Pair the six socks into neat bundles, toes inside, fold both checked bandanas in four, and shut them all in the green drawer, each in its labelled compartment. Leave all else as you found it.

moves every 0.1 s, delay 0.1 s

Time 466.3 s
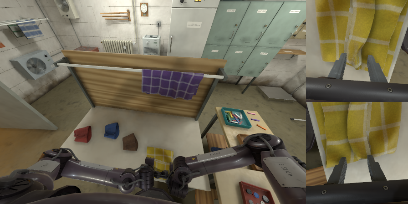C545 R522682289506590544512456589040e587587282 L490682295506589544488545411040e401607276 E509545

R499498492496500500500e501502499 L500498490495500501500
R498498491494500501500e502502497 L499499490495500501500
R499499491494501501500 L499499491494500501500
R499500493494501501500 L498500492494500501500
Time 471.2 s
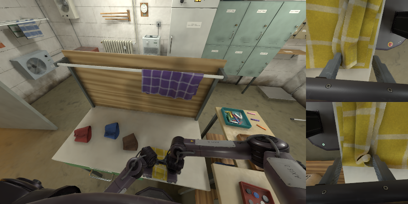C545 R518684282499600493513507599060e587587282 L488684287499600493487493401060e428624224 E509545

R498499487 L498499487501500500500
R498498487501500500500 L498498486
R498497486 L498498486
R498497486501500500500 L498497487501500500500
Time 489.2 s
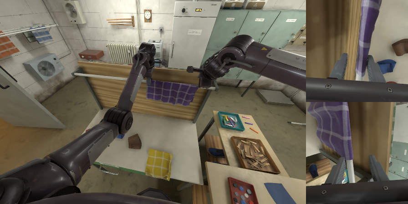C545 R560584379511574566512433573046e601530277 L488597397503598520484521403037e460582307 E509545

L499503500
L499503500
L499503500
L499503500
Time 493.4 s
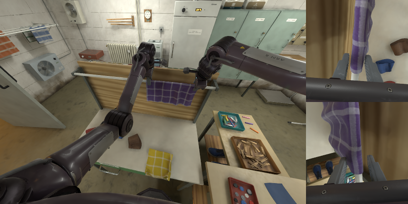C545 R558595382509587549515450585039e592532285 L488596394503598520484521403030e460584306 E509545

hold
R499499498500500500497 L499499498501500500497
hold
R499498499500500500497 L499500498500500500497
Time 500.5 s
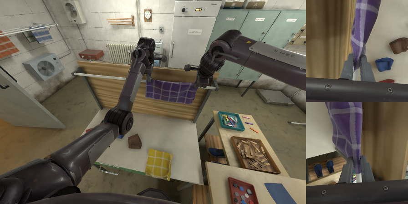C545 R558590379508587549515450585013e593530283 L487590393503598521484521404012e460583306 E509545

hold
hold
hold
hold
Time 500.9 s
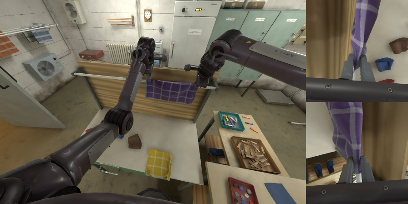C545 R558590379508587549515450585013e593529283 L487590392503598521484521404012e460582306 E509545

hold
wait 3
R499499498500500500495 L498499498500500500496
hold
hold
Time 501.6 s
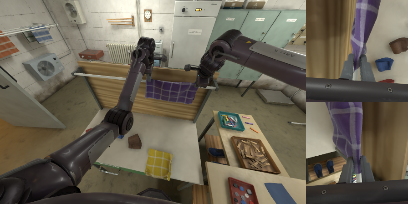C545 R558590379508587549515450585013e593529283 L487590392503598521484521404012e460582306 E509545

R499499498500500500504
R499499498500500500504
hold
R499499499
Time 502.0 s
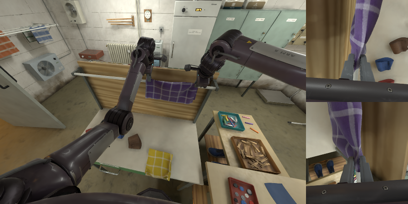C545 R558590379508587549515450586010e593529283 L487590392503598521484521404011e460582306 E509545

L499499498500500500496
L499499498500500500504
R499499498500500500504
hold
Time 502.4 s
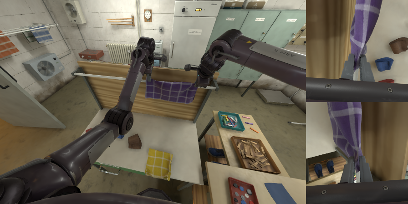C545 R558590379508587549515450586009e593529283 L487590392503598521484521404010e460582306 E509545

hold
hold
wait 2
R499499499501500500490 L499500498500500500490
hold
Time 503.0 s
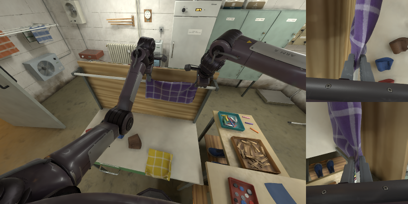C545 R558590379508587549515451586008e593529283 L487590392503598521484521404011e460582306 E509545

L499499498
hold
hold
hold
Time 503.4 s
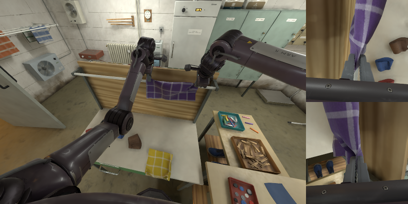C545 R558590379508587549515450585002e593530283 L487590392503598521484521404009e460582306 E509545

hold
hold
hold
hold
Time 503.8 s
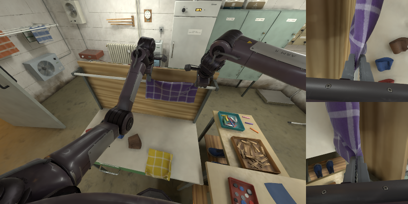C545 R558590379508587549515450585002e593530283 L487590392503598521484521404009e460582306 E509545

hold
hold
hold
hold
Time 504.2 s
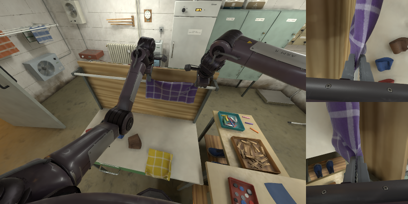C545 R558590379508587549515450585002e593530283 L487590392503598521484521404009e460582307 E509545

hold
hold
hold
hold
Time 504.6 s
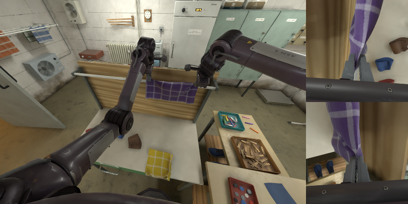C545 R558590379508587549515450585002e593530283 L487590392503598521484521404009e460582307 E509545

R499498498 L499498498501500499500
R499496498 L499496497502500499500
R498492498501500499500 L498493496504500499500
R498489497502500499500 L498490496506500499500
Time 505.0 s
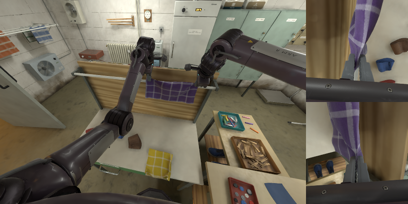C545 R558589379508587549515450585002e593529282 L487589392504597523484523404009e460583306 E509545

R498487496502500500500 L498487495507500499500
R499486496503500500500 L498485495508500499500
R499485497503500500500 L498485495509500499500
R499485497503500499500e498493499 L499485495509501498500
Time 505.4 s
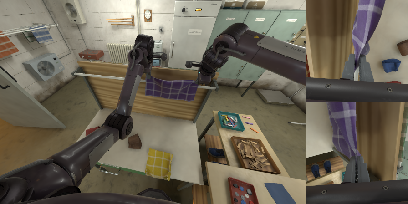C545 R558584378509585553515447583002e594528281 L487583391505594534484534407009e459587304 E509545

R498484496504500499500e499492498 L499485494509500498500
R497483495504500499500 L498483494509500498500
R498481493505500499500 L497482493510500498500
R498480492507500499500 L497480492510500498500
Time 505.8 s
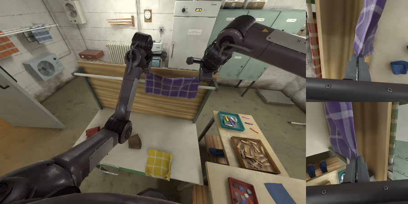C545 R557577377510581557514442580002e595525279 L487577389508588547485548413002e458591302 E509545

R498480492507500499500 L498480491510500499500
R498480492507500499500 L499479491511500499500
R498480491507500499500 L498481491510500498500
R498480490507500499500 L497481490510500498500
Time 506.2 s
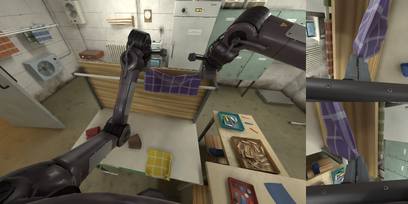C545 R557569374511575566513433573002e599523275 L486568386510579560486561422002e456595301 E509545

R497481488507500498500e504491489 L497482489510500498500
R497483486507500499500e503487487 L496483487509500498500
R496484485506500499500e504490488 L496483485508500499500
R496485484506500499500 L497485484508500499500
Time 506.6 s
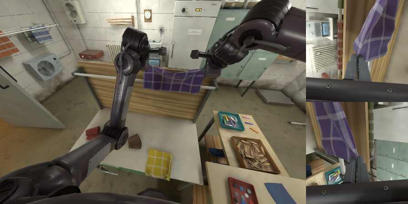C545 R556561369512567573512426566002e602519269 L485561381512569571488572432002e454598299 E509545

R497487483506500499500 L497488484508500499500
R496489483506500499500e505495489 L496489483508500498500
R496492482506500499500e503491487 L496492482507500498500
R496494481505500499500e504495489 L495494481506500499500e488509495
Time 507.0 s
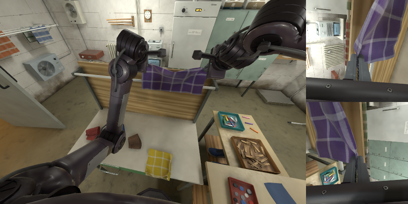C545 R555556362513560579511420559002e604517264 L484556374513560579490580441002e451601297 E509545

R496496482505500499500e504500493 L496496482505500499500
R496497484504500499500e503500495 L496497484504500500500
R497498489503500499500e502498495 L497498489503500500500
R498499493502500499500e500497497 L498499493502500500500
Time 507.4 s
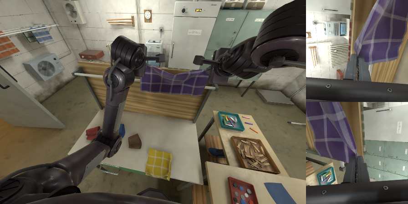C545 R554554356513555583510416554002e607516259 L483554368513555583490584446002e446605295 E509545

R498499496e500498499 L499500496
Re500499500
hold
hold
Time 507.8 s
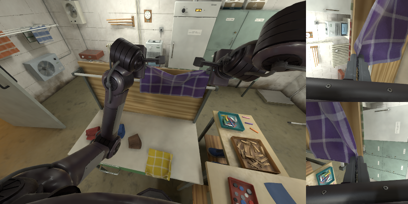C545 R554554354514553583509415553002e607514258 L483554366513553584490585448002e445606294 E509545

hold
hold
hold
hold
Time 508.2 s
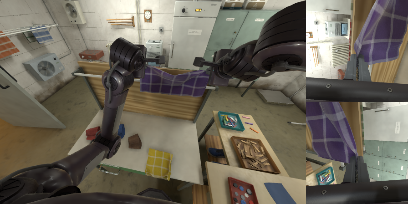C545 R554554354514553583509415553002e607514258 L483554366513553584490585448002e445606294 E509545

hold
hold
hold
hold
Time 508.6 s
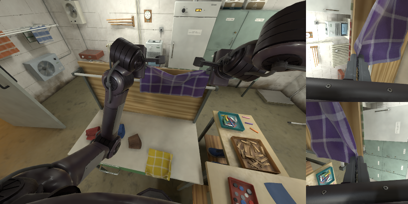C545 R554554354514553583509415553002e607514258 L483554366513553584490585448002e445606294 E509545

hold
hold
hold
hold
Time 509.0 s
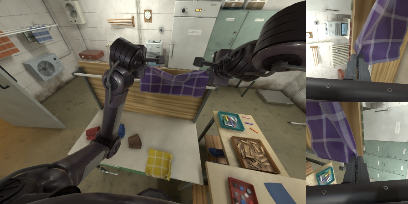C545 R554554354514553583509415553002e607514258 L483554366513553584490585448002e445606294 E509545

hold
hold
hold
hold
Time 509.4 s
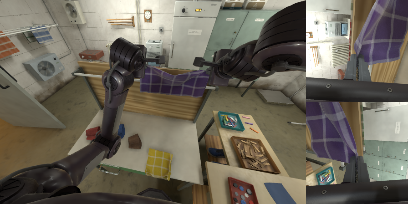C545 R554554354514553583509415553002e607514258 L483554366513553584490585448002e445606294 E509545

hold
hold
hold
hold
hold
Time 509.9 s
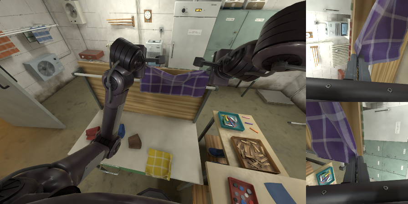C545 R554554354514553583509415553002e607514258 L483554366513553584490585448002e445606294 E509545

R498503498 L498503499
R498508496500500501500 L497508499
R497514495500501502500 L496514499500501501500
R496520494499501502500 L496520498499502502500
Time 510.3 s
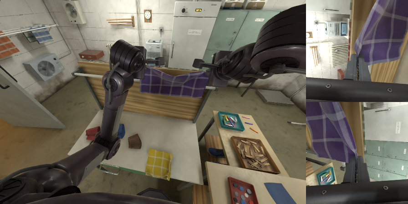C545 R554556354513554583510416553002e607515258 L483556366513553584490585448002e444607293 E509545

R495526492498502502500 L495526498498502503500
R495530491498502503500 L494529499498501503500
R494531491498502503500e500506507 L493531499498501503500
R493530490498502504500e498505508 L494531499498502504500
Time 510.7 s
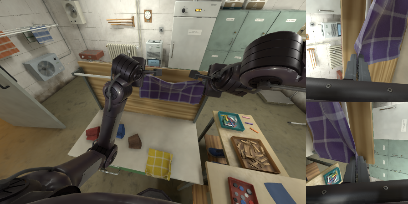C545 R552567351513556582514417554002e607518261 L481567366513556582486583446002e441613286 E509545

R492529489498502504500e498506510 L493530499498503504500
R491529488498502504500e497507511 L493529498498503504500
R490529486497503505500 L493529498497503505500
R489529486496503506500 L493529498497503506500
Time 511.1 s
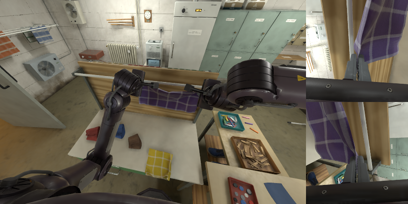C545 R549581347512559579521420556002e606520264 L479581366513559579479580444002e437618278 E509545

R488528486496503506500 L493529498497503506500
R488528485497504506500 L493528499497503506500
R488528485497504506500 L493528499496503506500
R488528485496503505500e492506514 L493528498496503506500
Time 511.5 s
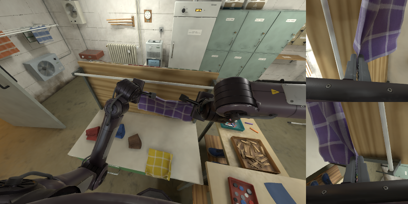C545 R545594341511565575531426559002e604523270 L476594366510564576469575441002e433621271 E509545

R488527485496503506500e491506513 L493527498497503506500
R487526484496504507500 L492526498497504506500
R485525483496504507500 L492526497496504507500
R484524482496504507500 L493525497495504508500
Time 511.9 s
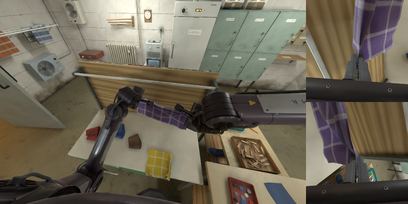C545 R540606335509570571541433562002e600527276 L473606366508569572459568439002e430623266 E509545

R483524481495504508500 L493523497495504508500
R482523481495504508500 L493523497495504508500
R482523481495505508500 L493522497496504508500
R483522481495505508500e489511512 L493522497496505508500
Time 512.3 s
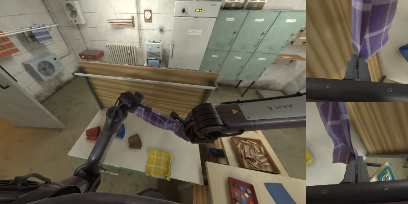C545 R533617327504576565552443563002e596532282 L470617365504575566448558437002e428623264 E509545

R482522481495504508500e491511510 L493522497495505508500
R481522480495504508500 L493522497495504509500
R481520480495505509500 L494520496495505509500
R480517480495505510500 L493518496495505509500
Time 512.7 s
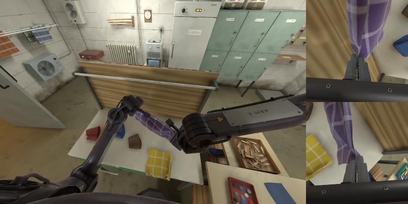C545 R525627319499581559563454563002e590537288 L467627364498580560437546438002e425623263 E509545

R477515479494505510500 L494515495494505510500
R476513478494506510500 L494512495494505511500
R475511478494506510500 L494510494494506510500
R474510478493506511500e491511506 L493510494494506510500
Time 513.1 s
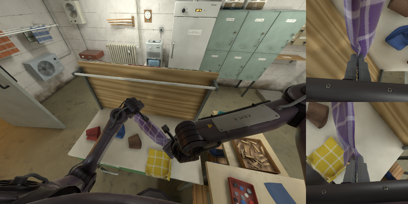C545 R515634311492585552574470560002e586544292 L465634363490584554426530440002e424622264 E509545

R474509478493506511500 L494509494494506511500
R475509478494506511500 L494509494494506511500
R478508480495505510500 L494508495494505510500
R481507483495504508500 L495507496495504508500
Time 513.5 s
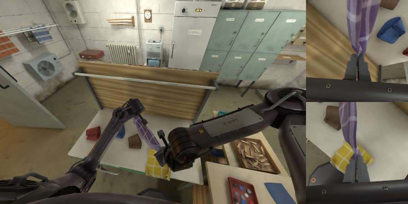C545 R504639302482588545583489555002e581550295 L462639360481586547417512445002e424622266 E509545

R486505488496503506500 L497504496497503506500
R492502492498502504500 L498503497498502504500
R496500495
R499500497
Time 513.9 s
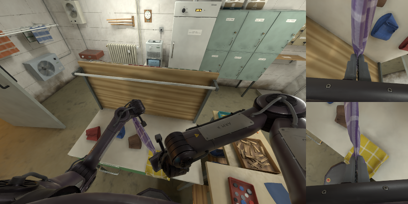C545 R498641296476588541586499551002e579555295 L460641359475587543414501449002e424621268 E509545

hold
hold
hold
hold
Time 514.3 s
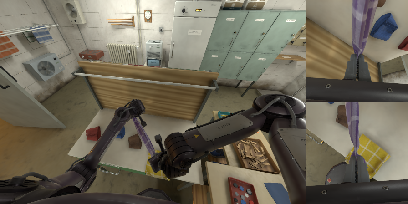C545 R498642296476588541586500551002e579555296 L460642359475587543414501449002e424621268 E509545

L502499499
R501499499
hold
hold
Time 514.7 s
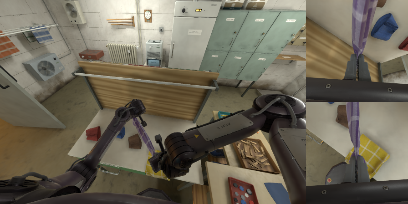C545 R498642296476588541586500551002e579555295 L461642360475587543414501449002e424621268 E509545

hold
hold
hold
hold
